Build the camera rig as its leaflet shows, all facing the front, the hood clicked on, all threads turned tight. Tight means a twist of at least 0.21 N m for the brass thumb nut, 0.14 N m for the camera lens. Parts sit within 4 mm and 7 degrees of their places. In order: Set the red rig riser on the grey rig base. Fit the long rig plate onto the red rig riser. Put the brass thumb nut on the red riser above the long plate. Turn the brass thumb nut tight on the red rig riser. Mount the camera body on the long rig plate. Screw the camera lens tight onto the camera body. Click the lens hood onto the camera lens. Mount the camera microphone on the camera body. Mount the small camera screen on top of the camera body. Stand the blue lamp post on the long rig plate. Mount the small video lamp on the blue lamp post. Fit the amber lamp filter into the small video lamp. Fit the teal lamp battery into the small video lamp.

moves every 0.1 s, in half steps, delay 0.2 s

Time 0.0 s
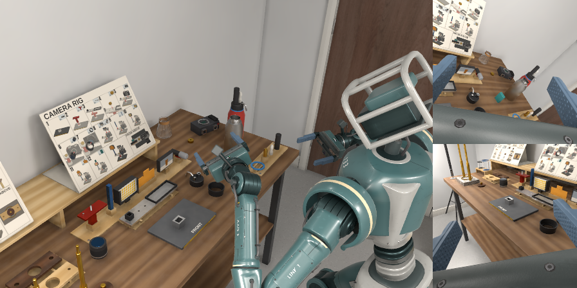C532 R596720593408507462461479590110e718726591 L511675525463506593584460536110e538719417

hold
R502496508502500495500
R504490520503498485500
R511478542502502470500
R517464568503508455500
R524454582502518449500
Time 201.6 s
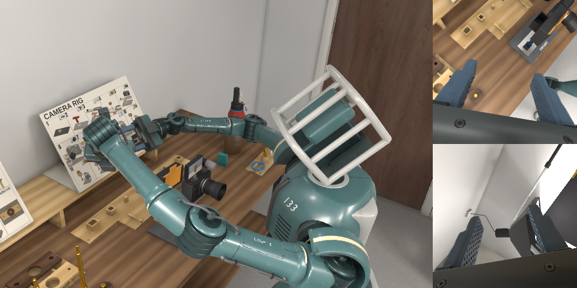C532 R438687543428496431552563442055e548704602 L449670489500580560600502498066e504655412

R547540579507514510500
R547540579515512508500
R546540577523508505500
R547542579531506503500
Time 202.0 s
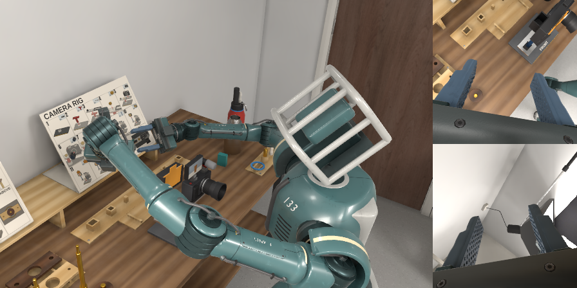C532 R448696562420488441537567436055e564711605 L449670489500580560600502498066e504655413

R549544582538502500500e555462513
R551550586545496494500e549480506
R553564594552494483500e536482503
R556576599555492472500e525476505
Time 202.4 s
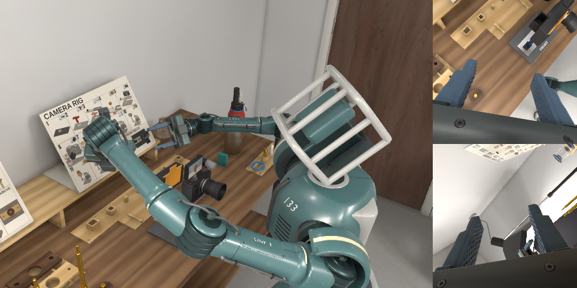C532 R459705579418501442535581453055e578705608 L449670489500580560600502498066e504655413

R560584597553492460500
R565592594549494448500
R573596592546500438500
R580594589543506433500
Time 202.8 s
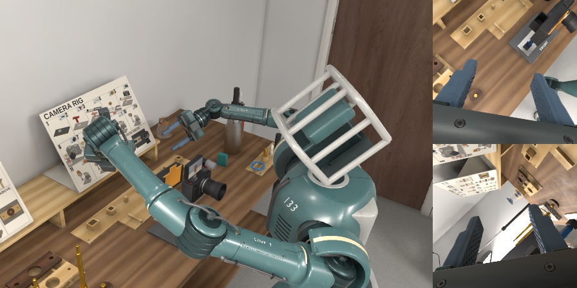C532 R470718596425535444551584484055e584700609 L449670489500580560600502498066e504655412

R586592587541514430500
R591586585541522430500
R598576583547530431500
R599562583552536436500
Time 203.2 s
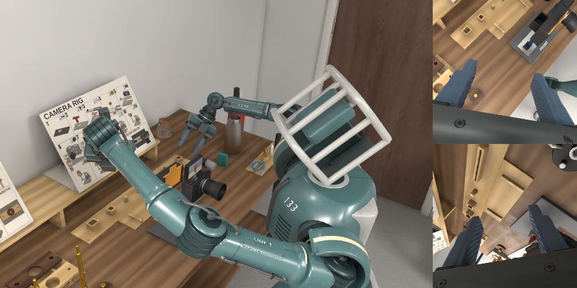C532 R486737614451579464584554504055e584695609 L449670489500580560600502498066e504655412

R597546582558544443500
R591528580564546454500
R582512571565544465500e510516497
R566500559559538475500e505518497
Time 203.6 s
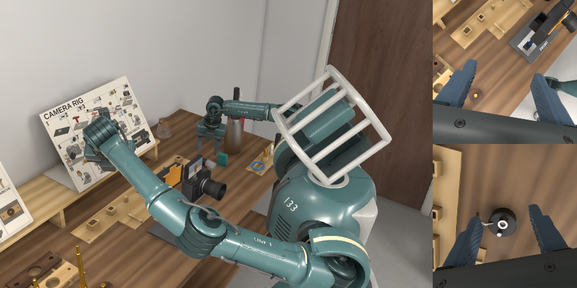C532 R508751632493599510599508488055e585694610 L449670489500580560600502498066e504655412

R544494540544528485500e502506499
R528496526529518491500
R514498513
R505498504
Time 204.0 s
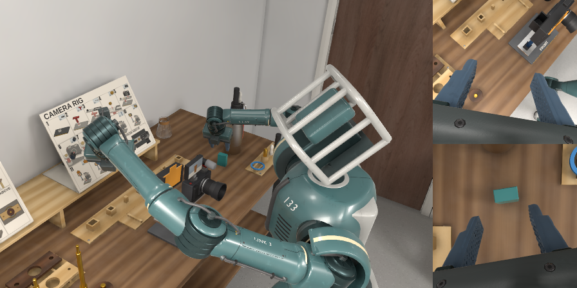C532 R521751643515589544594500466055e587697609 L449670489500580560600502498066e504654412

R500500500502500499500
R500500500
hold
hold
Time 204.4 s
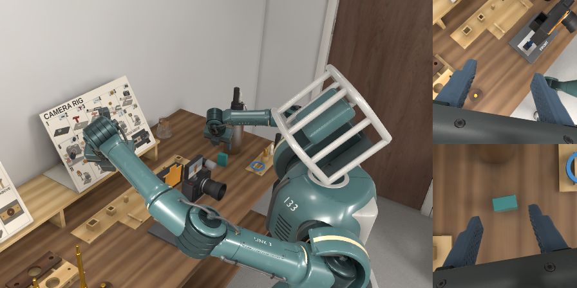C532 R521751644518587547593500464055e587696609 L449670489500580560600502498066e504654412

hold
R499506503500502500500
R501514506
R502526512500504500500
R504538516
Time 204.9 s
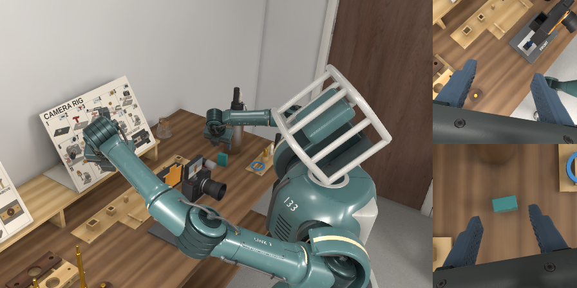C532 R522752644518586547593500464055e586696609 L449670489500580560600502498066e504654412

R506546519498504501500e491504500
R508548523
R507540521
R507530517
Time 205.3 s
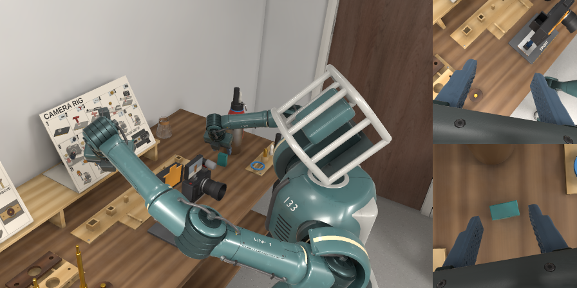C532 R523760648519587546592500461055e585696609 L449670489500580560600502498066e504654412

R505520509
R503512505
hold
hold
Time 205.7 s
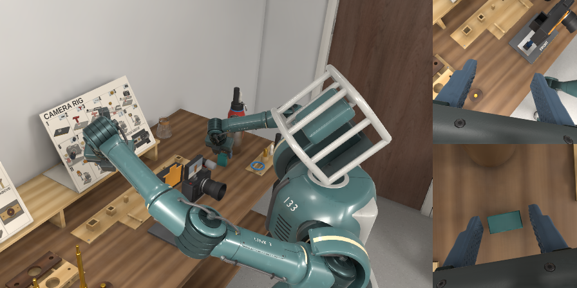C532 R524766651519587546592501461055e583695610 L449670489500580560600502498066e504654412

R500500500500500500464
hold
hold
hold
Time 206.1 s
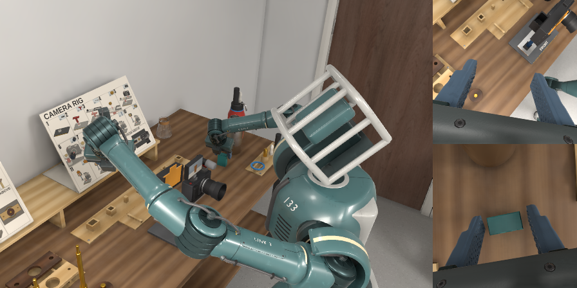C532 R524767652519587546592500461047e583695610 L449670489500580560600502498066e504654412

hold
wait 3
R499494498
R498488496
R493474492498498501500
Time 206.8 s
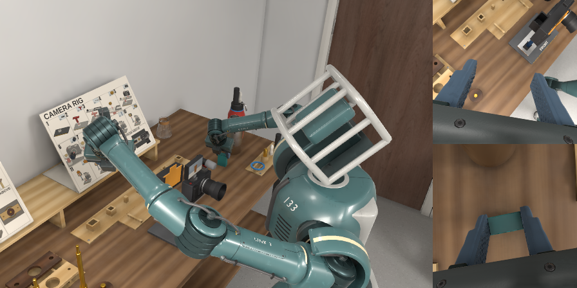C532 R524767652519587546592500461037e583695610 L449670489500580560600502498066e504654412

R485464485495496503500
R463456470481488508500
R438456454469478514500
R416456437456468524500
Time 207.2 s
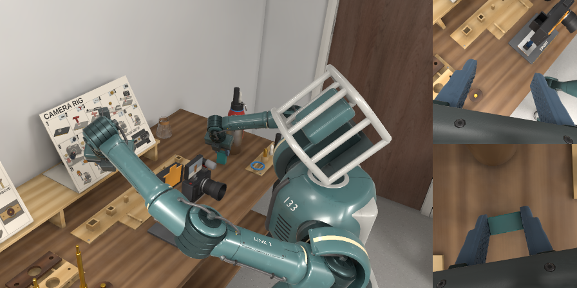C532 R523762650517588545593501462037e585696609 L449670489500580560600502498066e504654412

R402458424446462531500
R399456414444458539500
R401450406445458546500
R406444398447460554500
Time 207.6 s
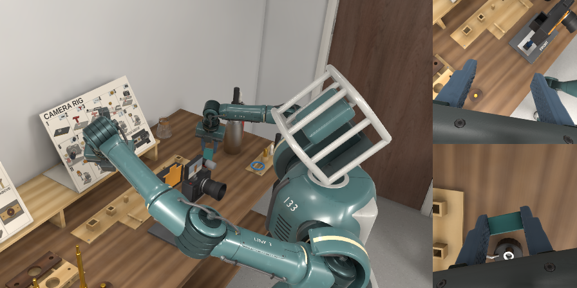C532 R506752637495598517598508482037e582694610 L449670489500580560600502498066e504654412

R411438396450462559500e498500501
R417432393450468563500
R421426393452476567500
R426424392456486570500
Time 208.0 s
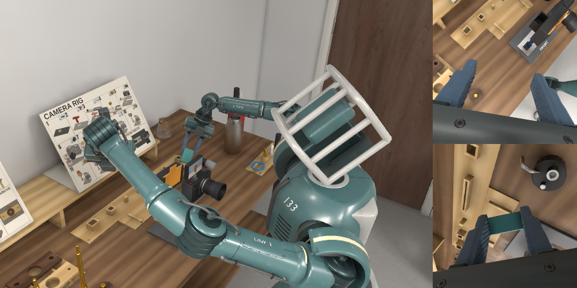C532 R485740616460588474590542502037e580693610 L449670489500580560600502498066e504654412

R431424394458492566500
R436428394461500558500
R437430393462504548500
R441436391466502534500
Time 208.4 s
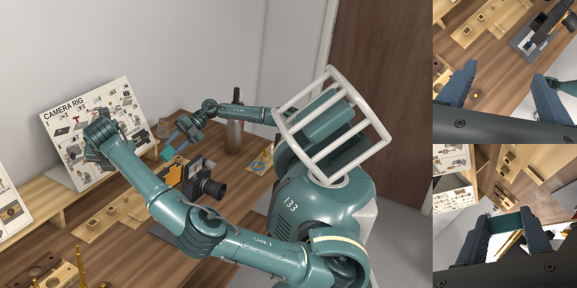C532 R469724594431547445560580493037e581699609 L449670489500580560600502498066e504654412

R444440392472498524500
R446444393480492513500e431548478
R449446393488486502500e419538476
R452452394500480491500e402522471
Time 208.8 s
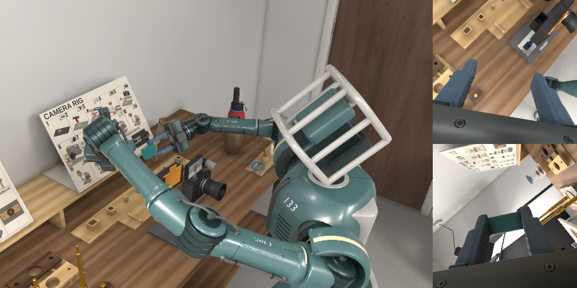C532 R456710571422512439536589472037e574709607 L449670489500580560600502498066e504654412

R454458395512476484500e391504466
R461470403526476477500e389474467
R470482416538480470500e393450467
R481490431552484465500
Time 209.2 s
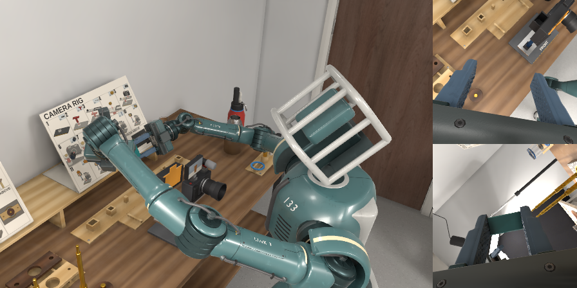C532 R445700549432514428543587477037e554714601 L449670489500580560600502498066e504654413

R495496448568490465500
R512500468580494472500
R531498486586494483500
R545496498589492492500
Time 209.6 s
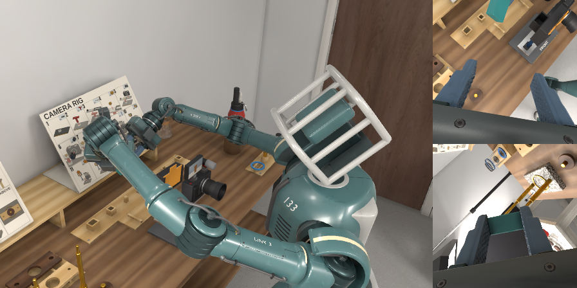C532 R441697535448549430562578508037e532701593 L449670489500580560600502498066e504654412

R556496506590486503500
R560494510586480508500
R562494510578478510500
R554494507564480509500e504450498
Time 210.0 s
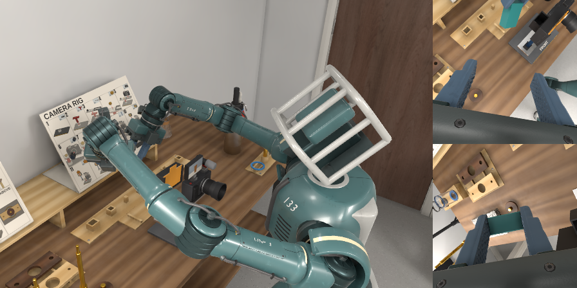C532 R450697532458588481566545560037e522685586 L449670489500580560600502498066e504654413

R537496505542484507500e511448503
R521498505524490503500e512462505
hold
hold
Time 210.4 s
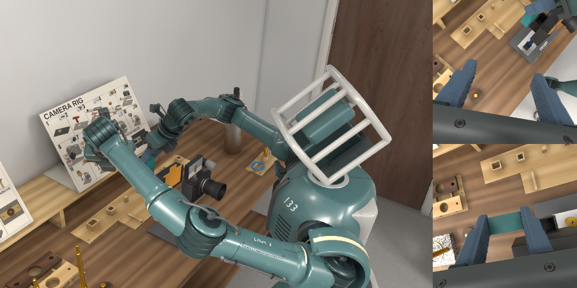C532 R461696533452586517554514583037e522675585 L449670489500580560600502498066e504654413

hold
hold
hold
R510500506
R520502512
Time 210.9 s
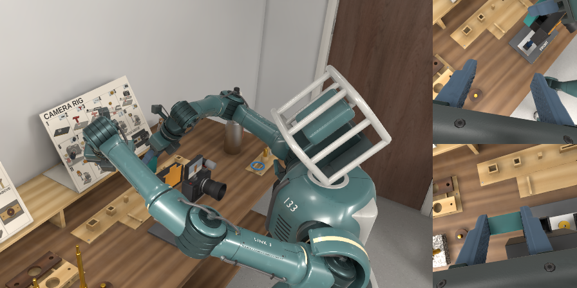C532 R462696534452585520553510584037e523673585 L449670489500580560600502498066e504655413

R532506521501500502500
R538510525503500501500
R532510521
R520510512
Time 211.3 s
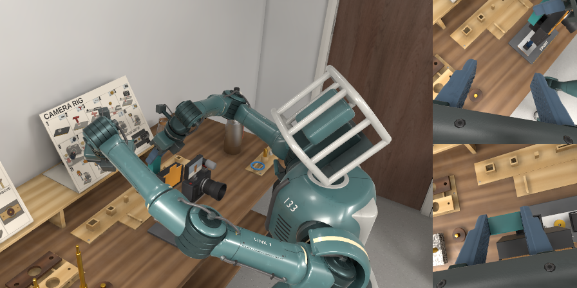C532 R465696535451585520553511584037e525674588 L449670489500580560600502498066e504655413

R507514505500500500500
R500516500
R499522498
R499526498
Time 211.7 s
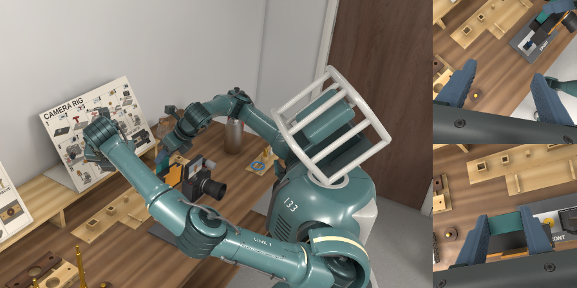C532 R471699539451585520553510584037e529675592 L449670489500580560600502498066e504655413

R499528498
R498528496
R499520498
R499510498
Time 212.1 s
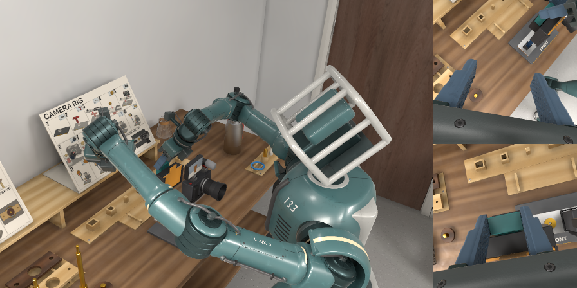C532 R470704539451585521553510584037e529678592 L449670489500580560600502498066e504655413

R500504500
hold
hold
hold
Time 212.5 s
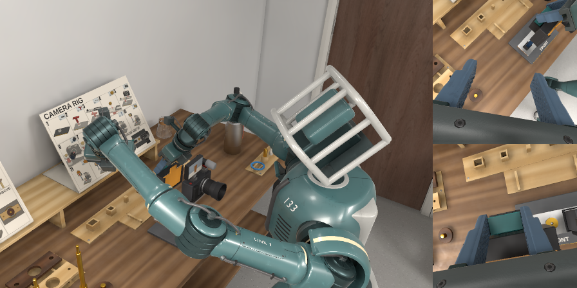C532 R470707539451585521553510584037e529679592 L449670489500580560600502498066e504655413

hold
R499502498
hold
R500504500
hold
R500506500
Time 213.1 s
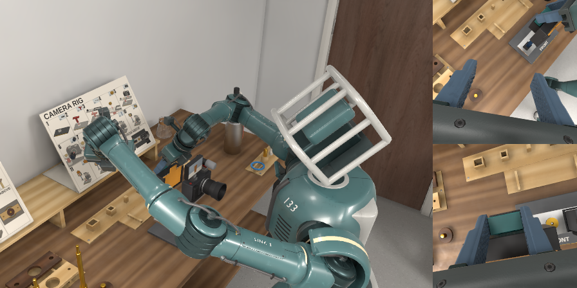C532 R470708538451585521553510584037e529679592 L449670489500580560600502498066e504655413

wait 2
R500506500500500500513
hold
R498504501
hold
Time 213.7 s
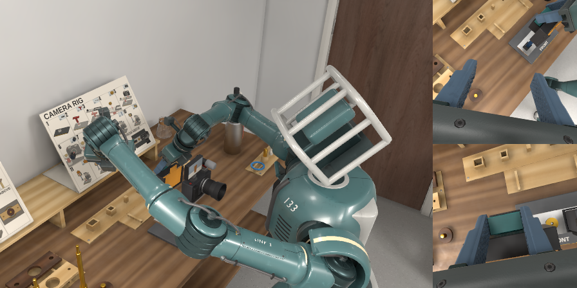C532 R470708538451585521553510584038e529679592 L449670489500580560600502498066e504655413

R500498500
R504494498
R508486498
R517470493
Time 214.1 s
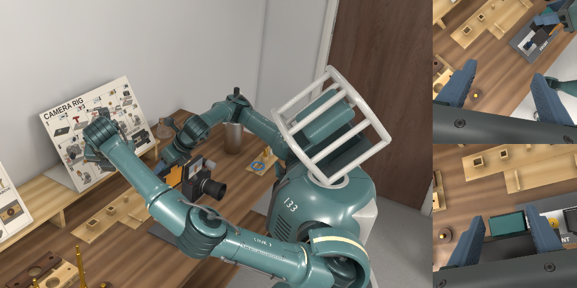C532 R470708538451585521553510584050e529680592 L449670489500580560600502498066e504655413

R526456488e500470496
R534440484e505444493
R542432482e511430492
R546432480e517424489
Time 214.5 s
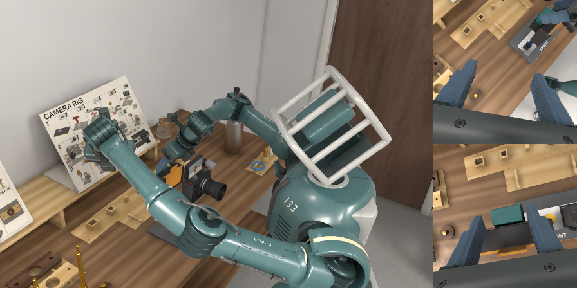C532 R473704537451585521553510584050e529676592 L449670489500580560600502498066e504654413

R543440479e518430488
R532458483500500500500e515448490
R519476490e510470493
R509488495e504486495
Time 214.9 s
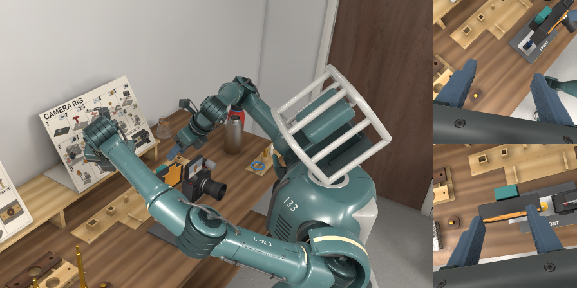C532 R483688532451585520553510584050e532661590 L449670489500580560600502498066e504654412

hold
hold
hold
hold
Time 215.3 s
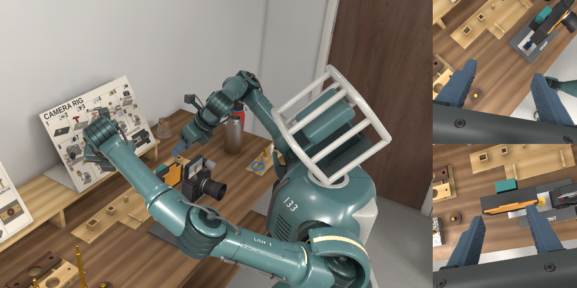C532 R485685531451585520553510584050e534657589 L449670489500580560600502498066e504654412

hold
hold
hold
hold
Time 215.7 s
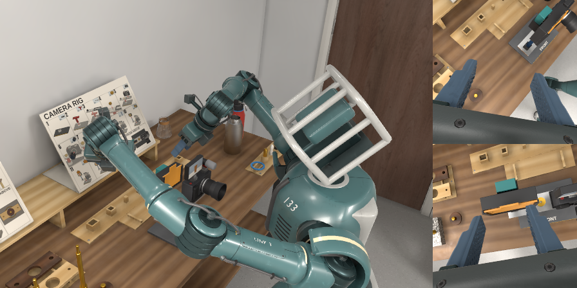C532 R485685531451585520553510584050e534657589 L449670489500580560600502498066e504654412

hold
hold
hold
hold
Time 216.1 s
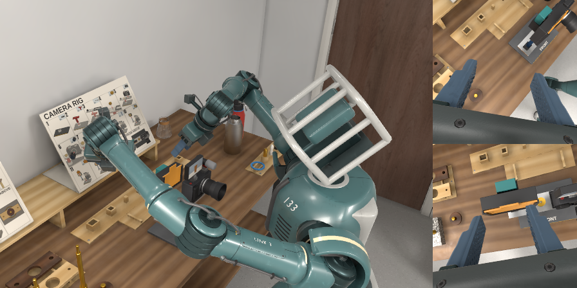C532 R485685531451585520553510584050e534657589 L449670489500580560600502498066e504654412

done
